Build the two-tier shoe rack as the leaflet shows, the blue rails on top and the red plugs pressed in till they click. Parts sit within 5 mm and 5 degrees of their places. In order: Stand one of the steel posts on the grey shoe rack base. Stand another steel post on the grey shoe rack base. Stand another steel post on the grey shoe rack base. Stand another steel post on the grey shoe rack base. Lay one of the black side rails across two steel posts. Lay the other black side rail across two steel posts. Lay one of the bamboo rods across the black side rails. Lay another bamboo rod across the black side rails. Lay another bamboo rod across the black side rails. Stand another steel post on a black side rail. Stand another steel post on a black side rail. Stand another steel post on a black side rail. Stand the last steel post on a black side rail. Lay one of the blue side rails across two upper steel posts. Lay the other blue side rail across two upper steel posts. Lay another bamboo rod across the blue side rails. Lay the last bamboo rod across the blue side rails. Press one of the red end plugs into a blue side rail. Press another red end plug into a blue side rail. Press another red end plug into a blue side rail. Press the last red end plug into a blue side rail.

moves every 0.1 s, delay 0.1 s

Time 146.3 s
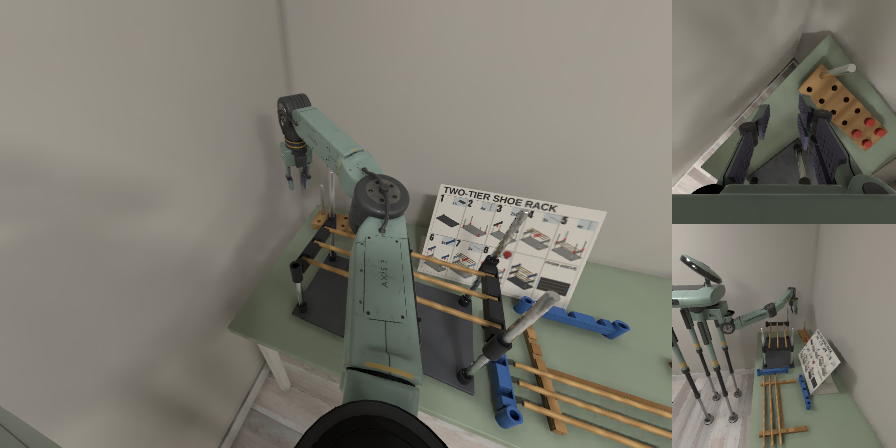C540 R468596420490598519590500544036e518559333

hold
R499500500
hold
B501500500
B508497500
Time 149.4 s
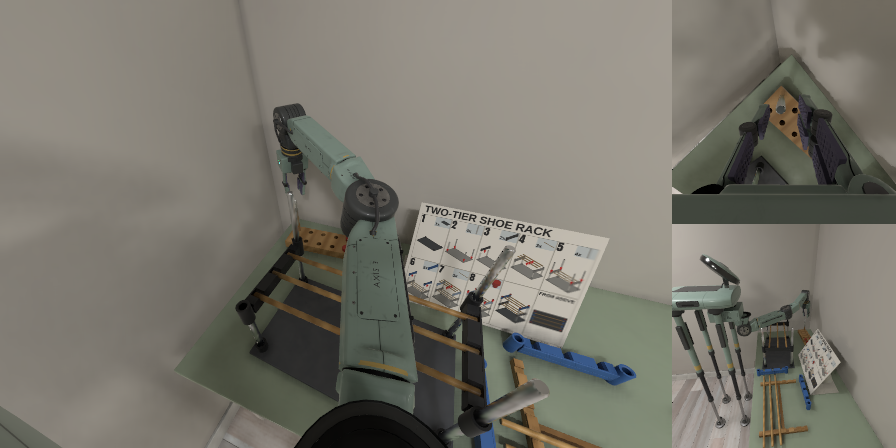C540 R465601421490598518588500547036e516562334

R497535499
R499533500
R500526500
R500517500
R500509500
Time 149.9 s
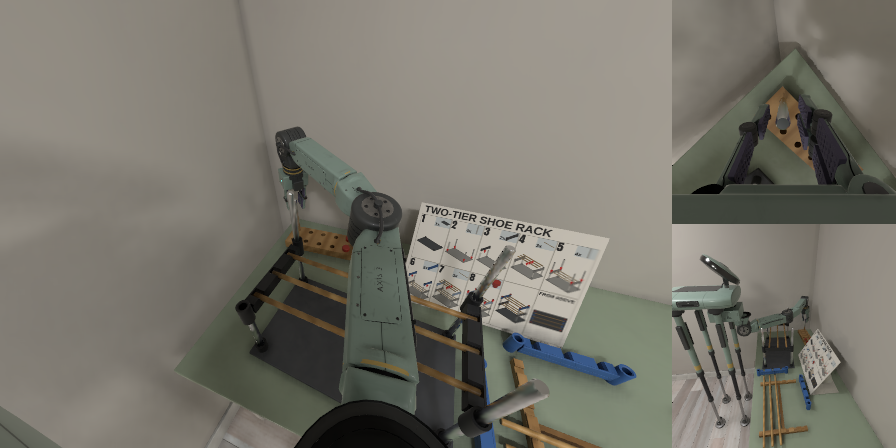C540 R464616420490598518588500548036e519569335

hold
hold
R500500500500500500464
hold
hold
hold
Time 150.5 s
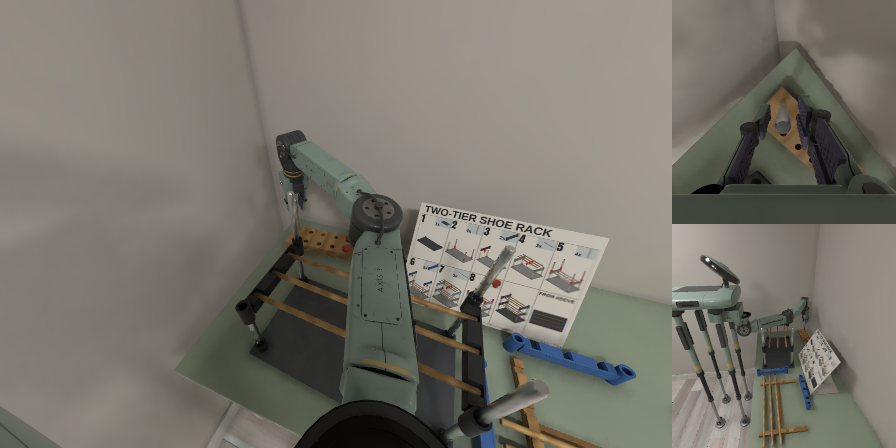C540 R464618421490598518588500548032e519570335

hold
hold
hold
hold
hold
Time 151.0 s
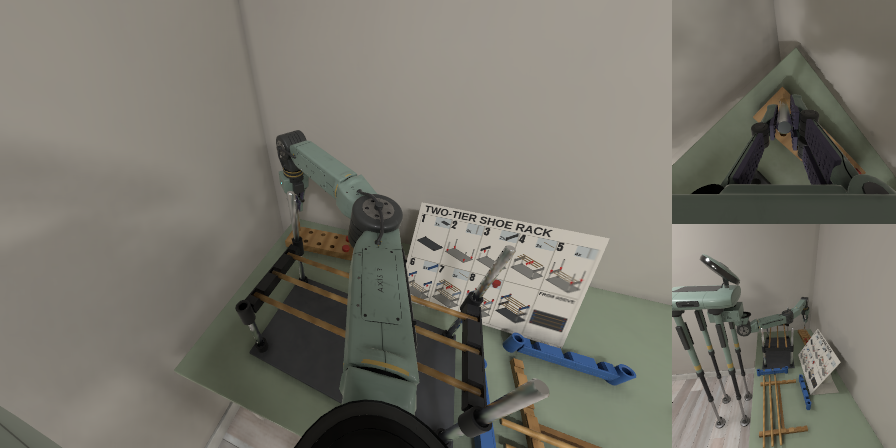C540 R464618421490598518588500548015e519570335

hold
R500487500
R500473499
R499458496500499500500
R496450491500498500500
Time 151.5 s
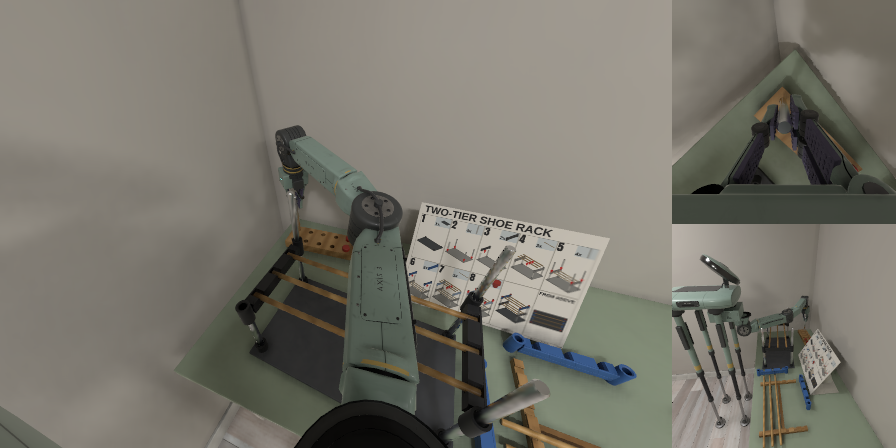C540 R464613420490598518588500548015e519568335

R492449482500498500500
R489455472500498500500
R485463462500498500500
R483472455499498500500
R481479451499498500500
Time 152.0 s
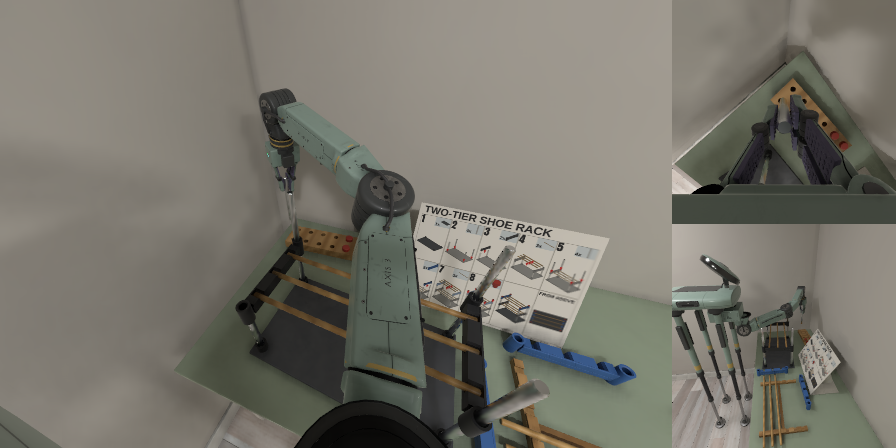C540 R459589409490598519586499551015e522556332

R481483449499498500500
R482484447499497500500
R484485447e511494495
R486485446499498501500e512493494
R489485447499498501500e511491493
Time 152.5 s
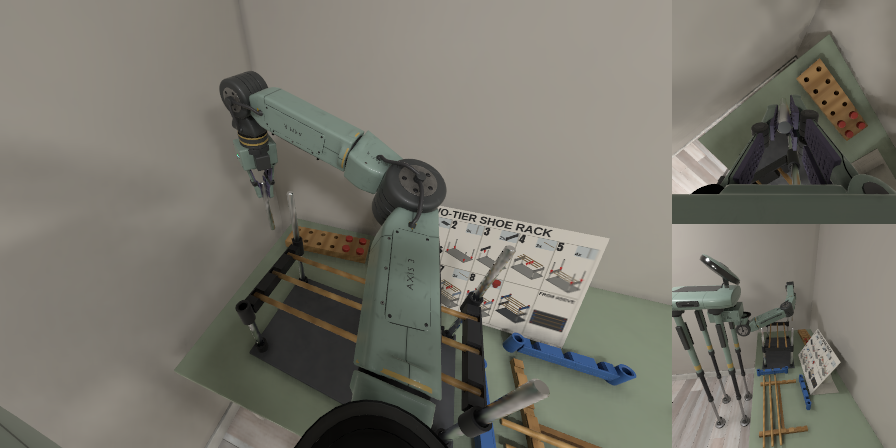C540 R450580383489598519584499554015e530550328

R493484446499497500500e510489492
R497484445e510489492
R501485445499498500500
R504485446498498500500
R507485445498497500500
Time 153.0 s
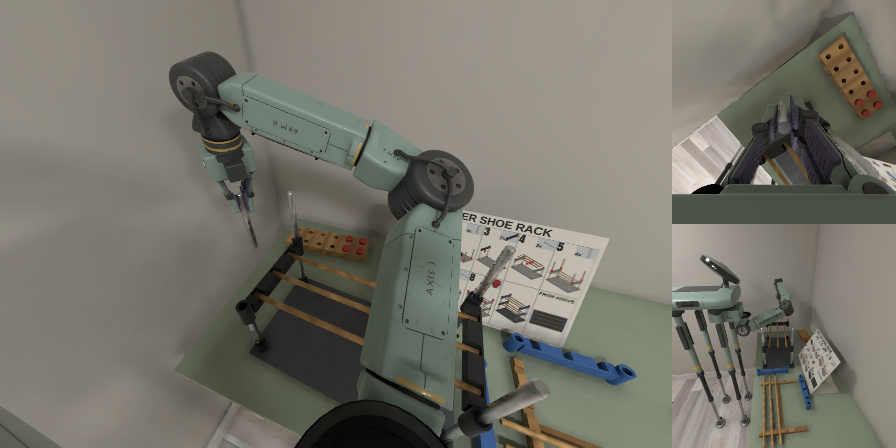C540 R447572355488598519582499557015e536544323

R509484445
R511484446499498500500
R512485446499498500500e511491490
R513486448499498500500e509492491
R512487452499498500500
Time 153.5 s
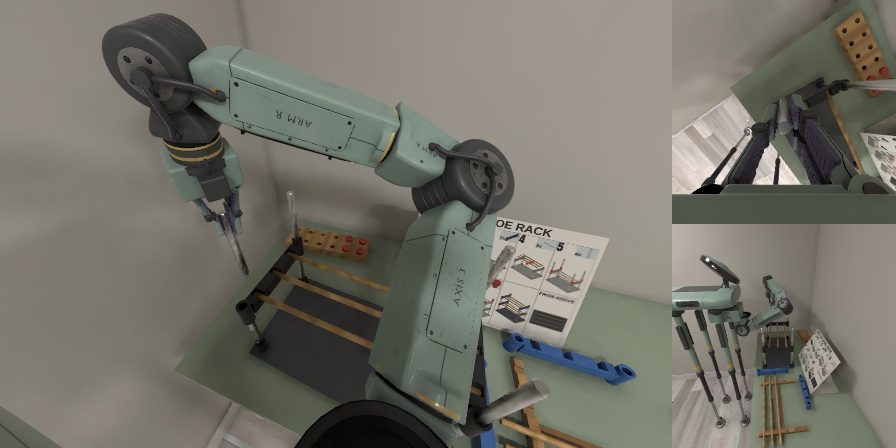C540 R452564327487598518579500561015e543538317

R509491462
R506495474499499500500
R503501487
R501505495499499500500
R500506500
